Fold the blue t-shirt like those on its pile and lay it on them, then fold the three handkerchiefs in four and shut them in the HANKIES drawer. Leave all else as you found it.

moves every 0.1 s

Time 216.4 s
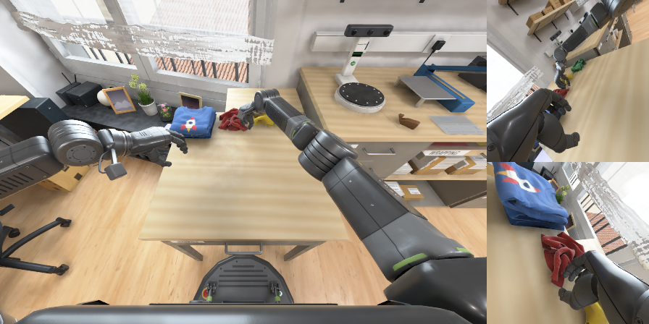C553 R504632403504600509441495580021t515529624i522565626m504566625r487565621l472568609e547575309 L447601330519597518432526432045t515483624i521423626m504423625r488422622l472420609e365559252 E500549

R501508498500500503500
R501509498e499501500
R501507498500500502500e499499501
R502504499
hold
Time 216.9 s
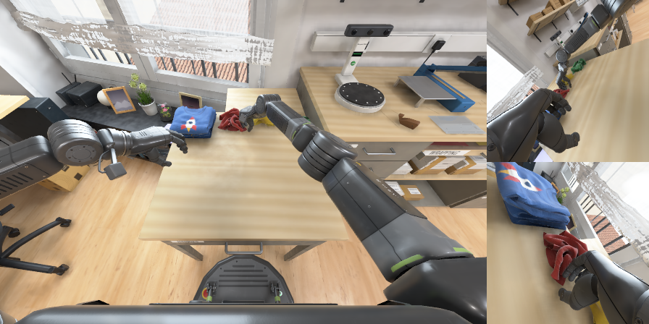C553 R503635403500600509441493580021t515529624i521565625m504566625r487565621l472568609e547575310 L447601331519597518432526432045t515483624i521423626m504423625r488422622l472420609e365559252 E500549

hold
Rt500499501
hold
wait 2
R502503499t500501500i500498500m500497500r501498500l500497500
R502502498t500503499i499498499m500499499r501494500l500493500
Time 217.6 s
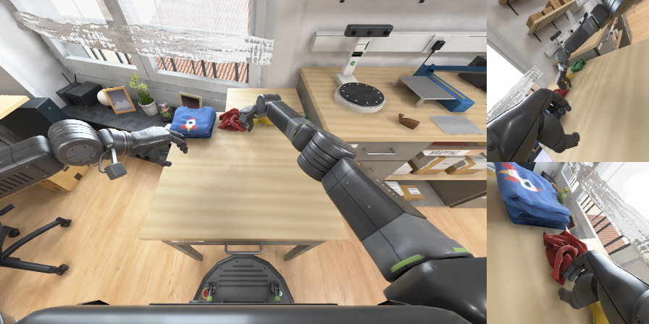C553 R503635403500600509441493580020t515529624i521564625m504564625r487564621l472567609e547575310 L447601331519597518432526432045t515483624i521423626m504423625r488422622l472420609e365559252 E500549

Rt500508498i499495499m500498499
R502502497t501513497i499494498m500498499
R502502497t501509498i500496499
R502501497t501508498i500497499m500498500
R502500497t500501500i500499500r499498500l500499500
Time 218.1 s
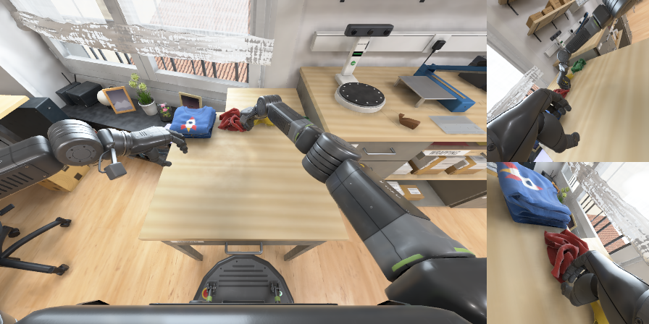C553 R504636402500600509441493580004t516541621i521558624m504562624r488559621l472561609e550577309 L447601330519597518432526432045t515483624i521423626m504423625r488422622l472420609e365559252 E500549

R502499497t500503499i500497500m500498500
R502499497t500503499i500497500m500498500l500498500
Rt500504499i500497500m500498500r500498500
Rt500504499i500497499m500498499l500498500
Rt499491504i500503502m500500501l500498500
Rt499494503i500499501m500497501r500496500l500495500
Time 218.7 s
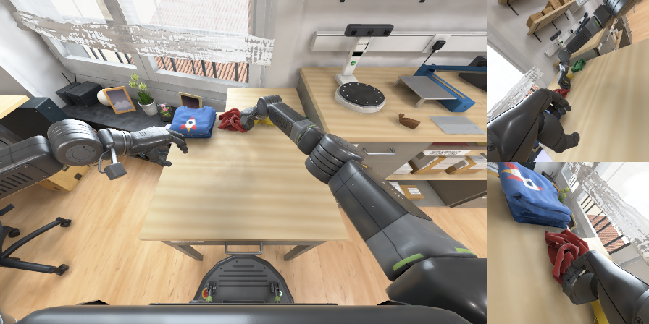C553 R504636402500600509441493580000t516543621i521556624m504559624r487556621l472558609e552578309 L447601330519597518432526432045t515483624i521423626m504423625r488422622l472420609e365559252 E500549

Rt499496503r500496500l500495500
Rt500500501i500496500m500496500r500495500l501495500
R502501499t500501501i500496500m500495500r500495500l501494500
R502501499t500502501i500496500m500495500r500495500
Ri500495500m500495500
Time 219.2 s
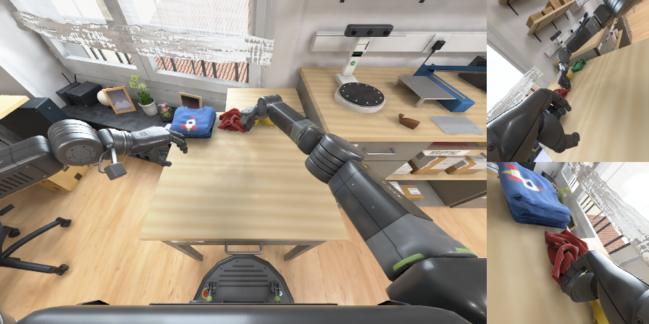C553 R504635402500600509441493580000t515542624i521553626m504553625r487549621l472550609e552577309 L447601331519597518432526432045t515483624i521423626m504423625r488422622l472420609e365559252 E500549

Rt500503500i500495499m500495500
Rt500505500i500494498m500495500
Ri500494498m500496500r500499500
Ri500497499m500499499
R502501499t500507497i499494498m501498499
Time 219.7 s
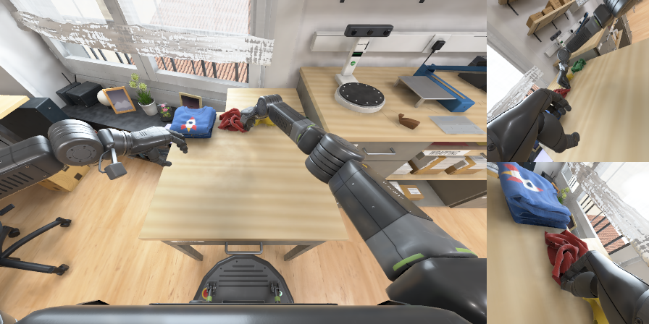C553 R504635402500600509441493580000t515543626i522552626m504549626r487547621l473549609e552577309 L447601331519597518432526432045t515483624i521423626m504423625r488422622l472420609e365559252 E500549

R502498498t501515495i499489496m501495498
R503493497t501518493i499487495m501493497e512497501
R503489496t501517494m500494497
R502487495
R501489495
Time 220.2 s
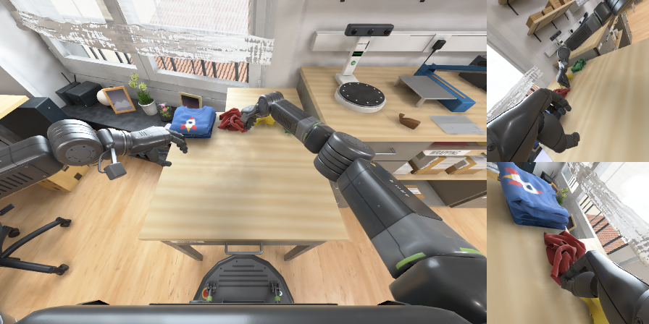C553 R505632400500600509441493580000t515545625i523551626m504547625r487547621l473549609e557576309 L447601330519597518432526432045t515483624i521423626m504423625r488422622l472420609e365559252 E500549

R502490496
R501494497m501495498
R501497498t500498500i498499500m501503500r500504500l500504500
hold
hold
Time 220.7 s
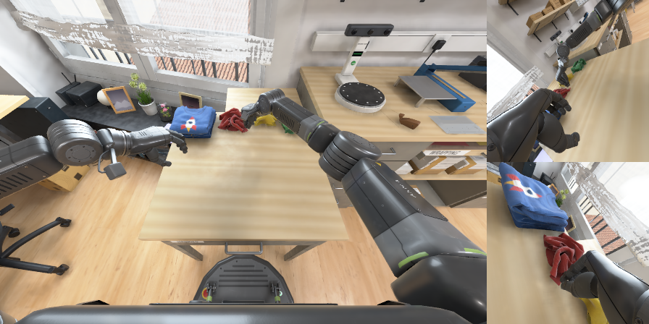C553 R505630399500600509441493580000t515543625i522552626m504549625r487549621l473552609e560576309 L447601330519597518432526432045t515483624i521423626m504423625r488422622l472420609e365559252 E500549

Rt500501499i499498499m500501500
Rt500503499i499498499
hold
Rt501505499
Rt501504499
Rt501504498i501501500
hold
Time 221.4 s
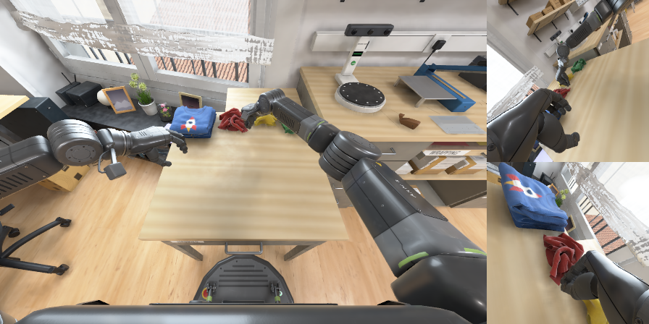C553 R505630399500600509441493580000t514540625i521549625m504550625r487551621l473553609e560576309 L447601330519597518432526432045t515483624i521423626m504423625r488422622l472420609e365559252 E500549

hold
hold
Rm500499500
Rt501505499
hold
Rt501504499
Rt500503499
hold
hold
hold
Ri500502500
hold
hold
hold
Rt501504499
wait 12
R501498499501503501500t500503499m500501500
R500497498502506501500t500502499i501503501r500501500l500501500
R500496497504509502500t500496499i501510501m500507500r500506500l500506500
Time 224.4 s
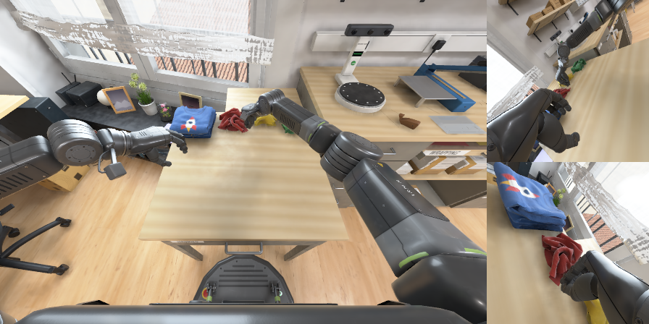C553 R505629399500599510445491583000t514540625i521549625m504550625r487551621l473553609e561576309 L447601330519597518432526432045t515483624i521423626m504423625r488422622l472420609e365559252 E500549

R498495496505510503500t500499500i501508502m500503500r500503500l500502500
R499494496505511503500t501494500i500508500m500507500r500507500l500506500
R499494496505512502500t501497500i499502499m500503500r500503500l500503500
R499495496505512502500t501493500i499507499m500508500r500508500l500506500
R498495496504512503500t500498500i500501499m500502500r500502500l500502500
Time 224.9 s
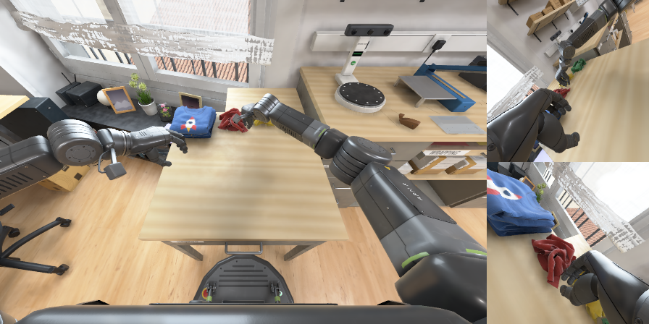C553 R504627398499598519463481591008t515535624i521559626m504558625r487558621l473560609e567579308 L447601330519597518432526432045t515483624i521423626m504423625r488422622l472420609e365559252 E500549

R498495496504512503500t500494500i500506500m500506500r500506500l500507500
R499495496505512503500t500498500i500501500m500502500r500502500l500504500
R499495496505512503500t500493500i499507500m500508500r500508500l500508500e500504498
R499494496505511503500t501498500i500502500m500502500r500502500l500502500
R498494497505511503500t501494500i500507500m500507500r500507500l500506500
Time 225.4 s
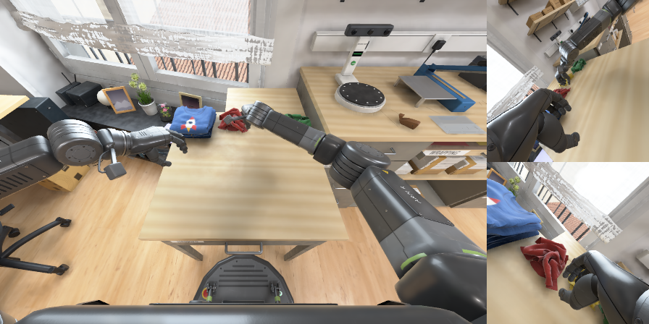C553 R503625397498596528484472595023t515528624i521566625m504566625r487566621l472568609e567582307 L447601330519597518432526432045t515483624i521423626m504423625r488422622l472420609e365559252 E500549

R498495496505511502500t500498500i500502500m500502500r500502500l500502500
R499496497504510502500t500493500i500507500m500507500r500507500l500507500
R499496498503507502500m500505500
R500498498502504501500t500495500l500505500
hold
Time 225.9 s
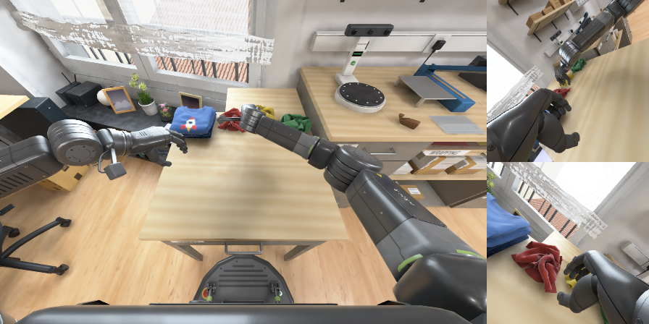C553 R502623396499594534500466594036t515521624i521573626m504573625r487573621l472575609e565584306 L447601330519597518432526432045t515483624i521423626m504423625r488422622l472420609e365559252 E500549

R501499499
hold
hold
R499499501499501500500
R496500502498503500500t500501500i500499500m500499500l500499500
R494502504496504500500
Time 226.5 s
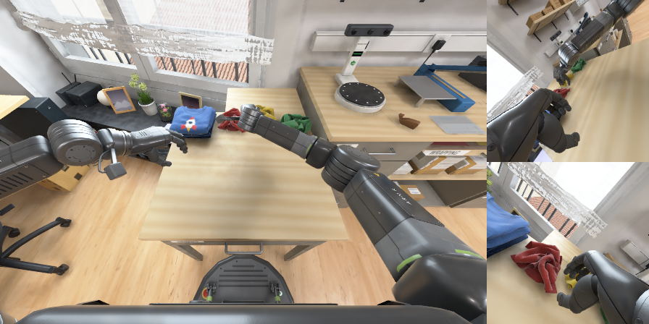C553 R501623397500594533502467594038t515520624i521573626m504573625r487573621l472576609e562584306 L447601330519597518432526432045t515483624i521423626m504423625r488422622l472420609e365559252 E500549

R493504505496505500500r500499500
R494506505496506501500
R495507504496506501500i500499500l500499500
R497508504495506500500t500501500m500499500e478492501
R498509503495506500500t500500501e478491502
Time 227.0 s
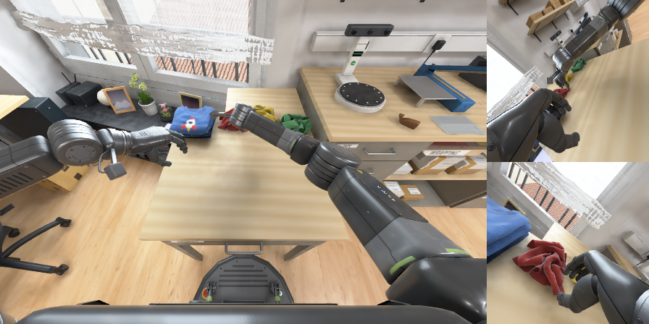C553 R498628399503597525511475596035t515521624i521572626m504572625r487573621l472574609e551582307 L447601330519597518432526432045t515483624i521423626m504423625r488422622l472420609e365559252 E500549

R499512502496505501500t500501500e481491501
R500514501496503501500e483493501
R501511501497502500500e486494500
R501509500497501500500e490497500
Re494498500
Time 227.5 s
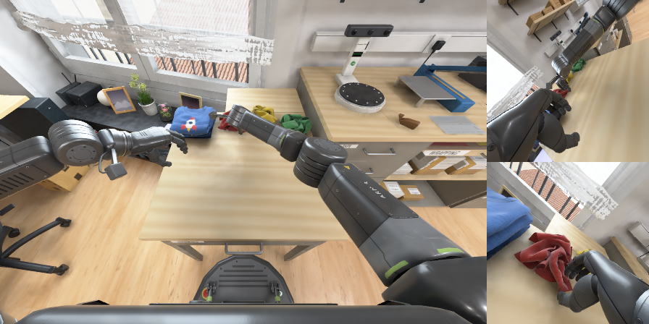C553 R498634400503598518517482597034t515522624i521571626m504571625r487572621l472574609e544578308 L447601330519597518432526432045t515483624i521423626m504423625r488422622l472420609e365559252 E500549

R501500499
hold
hold
Rt500502500i500497500m500498500r500498500l500498500
R501500499t500503500m500499500r500493500l500493500
Rt501509498i500495499m500497499
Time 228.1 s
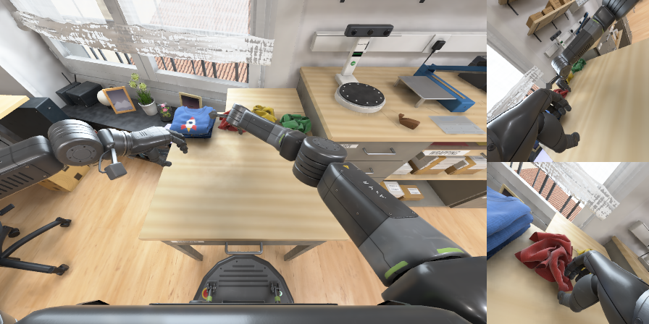C553 R498634400503598517517483597031t515524624i521569626m504570625r487569621l472570609e543578308 L447601331519597518432526432045t515483624i521423626m504423625r488422622l472420609e365559252 E500549

Rt501514497i500493498m500496499r500494500l500494500
Rt501513497i500493498m500496499
R501499499m500497499r500498500
R501499499t500505499i499496500m500497500r500498500l500498500
Rm500497500r500497500l500497500
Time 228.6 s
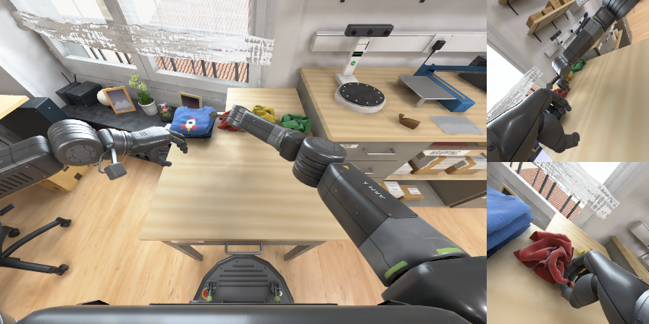C553 R498635400503598517517483597010t516538621i521561624m504565624r487563621l472565609e543578308 L447601330519597518432526432045t515483624i521423626m504423625r488422622l472420609e365559252 E500549

Rt500503500i500497500m500497500
R501499499t500503500i500497500m500497500r500497500l501497500
Rt500504499i500496499r500497500l501497500
R501500499m500497500r500497500l500497500
Rt500504499i500496499m500497500r500497500l500497500
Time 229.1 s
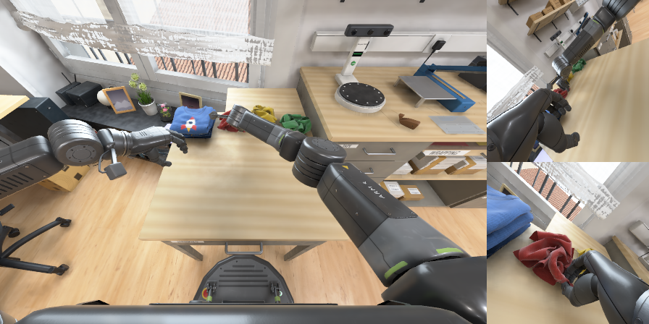C553 R498635400503598517517483597003t516541621i521558624m504561624r487559621l472561609e543578308 L447601330519597518432526432045t515483624i521423626m504423625r488422622l472420609e365559252 E500549

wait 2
Rt500504499i500496499m500498499r500498500l500498500
R501500499
hold
Rt501504499i500496499m500499500
Rr500499500
Ri500495499l500499500
Rt501505499
hold
Rm500499500r500499500l500499500
Rt501505498i499494498m500498500
Rr500498500l500499500
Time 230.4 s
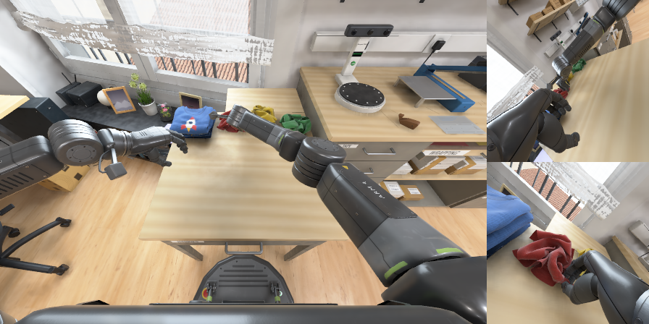C553 R498635401503598517517482597000t515543622i521557624m504555624r487554621l472556610e543578308 L447601331519597518432526432045t515483624i521423626m504423625r488422622l472420609e365559252 E500549

Rt501506498
hold
hold
R501495497i500493498l500499500
R502489496
R502485496e511492504
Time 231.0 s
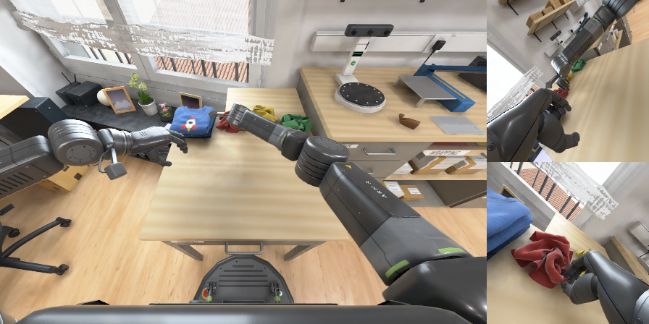C553 R498633400503598517517483597000t515543622i521557625m504555624r487553621l472555609e545578308 L447601330519597518432526432045t515483624i521423626m504423625r488422622l472420609e365559252 E500549

R503484495m500499500e511491504
R502484494
R502485495
R501491497r500499500
hold
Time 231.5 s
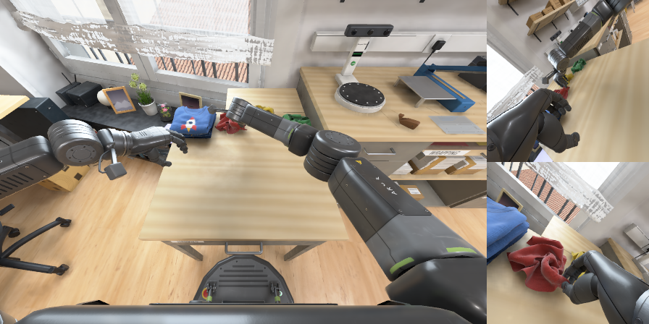C553 R498627398503598517517482597000t515543622i521557625m504554624r487553621l472555609e550575310 L447601330519597518432526432045t515483624i521423626m504423625r488422622l472420609e365559252 E500549

R502499499
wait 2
Rt501507498
hold
R501496498501499500500
R501490495502498500500i499492498m500499500l500499500 L500499498501501499500
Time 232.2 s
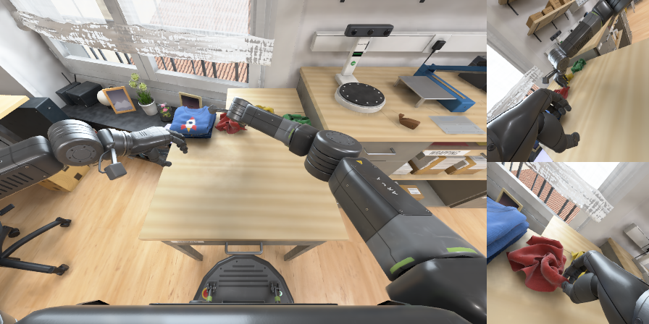C553 R499627398503598518516482597000t515543622i521557625m504555624r487552621l472555609e551575310 L447601330519597518432526432045t515483624i521423626m504423625r488422622l472420609e365559252 E500549

R502482491503497500500 L500499497502501498500
R503474488505495500500r500499500 L499499496502501498500
R504469486506494500500t501508497i500492497m500498500l501499500 L499499496502502498500
R505468485506494500500 L498499496503502497500
R505469485505494500500e524488501 L498499496503502497500
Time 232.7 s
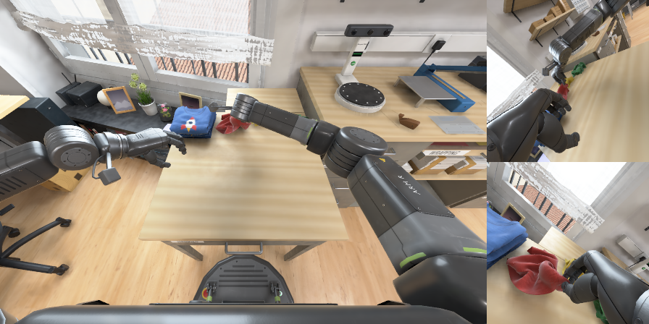C553 R500614392501596527508473596000t515543622i521556625m504553624r487551621l473553610e563573310 L446601329523595521431532435045t515483624i521423626m504423625r488422622l472420609e364558248 E500549

R505469485506494499500i499492497r500499500l500499500 L498499496502502497500
R505468485506494499500 L499500496502502497500
R505469486506494500500 L498500496503502497500
R505468486506495500500 L498499496503502497500
R506469486506495501500 L499499496502502497500
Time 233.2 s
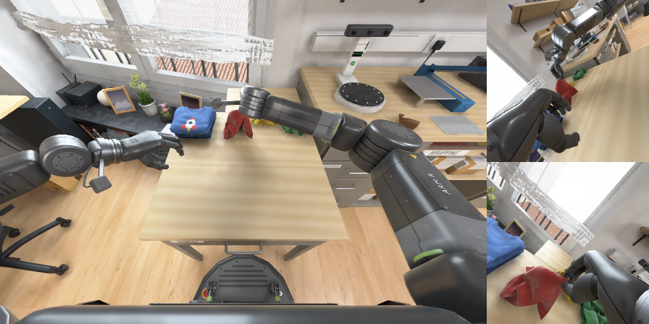C553 R502597385499593538498462593000t515543622i521556625m504553624r487550621l473552610e575567309 L445601328530592525431539439045t515483624i521423626m504423625r488422622l472420609e363557244 E500549

R506469486507495501500e519488497 L499499496502502497500
R506469485507495501500 L498499496503502497500
R506468485507496501500 L498499496503502498500
R507469485507496501500 L498499496503501498500
R507469486507495500500 L499499496502502497500
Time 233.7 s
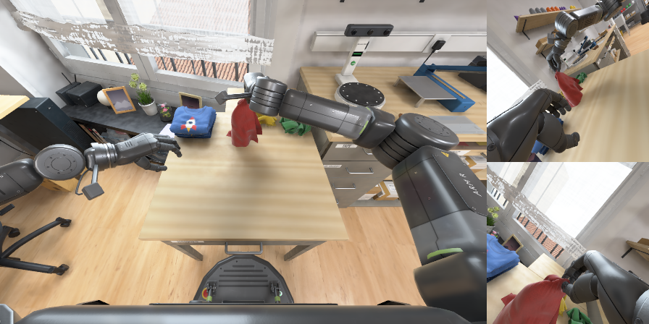C553 R504581378494587549491451586000t515543622i521556625m504553624r487550621l473552610e585562307 L444601326535589528431545443045t515483624i521423626m504423625r488422622l472420609e363556240 E500549

R507469486507495500500e516488495 L499499496502502497500
R507469485507495501500e517488494 L498499496503502497500
R508470484507494502500e518490492 L498499496503502497500
R509470484507494502500 L498499496502502497500
R509470485507493502500 L499499496502502497500
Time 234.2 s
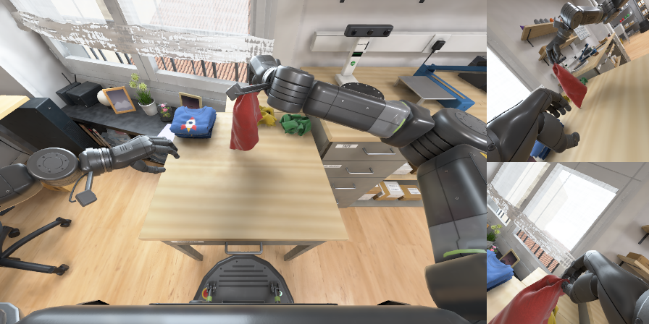C553 R508565371487580559484440578000t515543622i521556625m504553624r487550621l473552610e594557304 L442601325541586530432551448045t515483624i521423626m504423625r488422622l472420609e362555238 E500549

R509471484507493502500 L499500496503502497500
R509471484507492502500 L499500497503502497500
R509473485506493502500 L498499497502501498500
R508478488505494501500 L499499497502501498500
R506484491504496501500e512493492 L500499498
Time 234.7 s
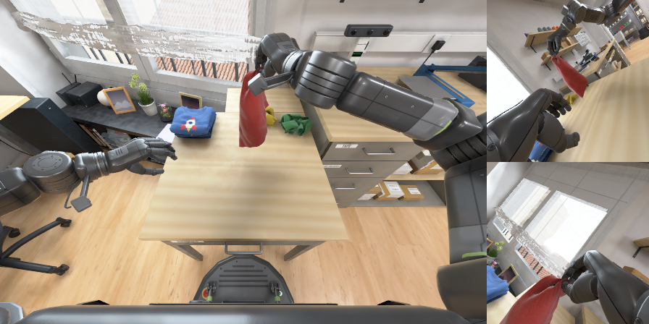C553 R511551364477572566476430568000t515543622i521556625m504553624r487550621l473552610e603554298 L441601323546582533433557452045t515483624i521423626m504423625r488422622l472420609e362554236 E500549

R504492495 L500499499501501499500
hold
hold
hold
hold
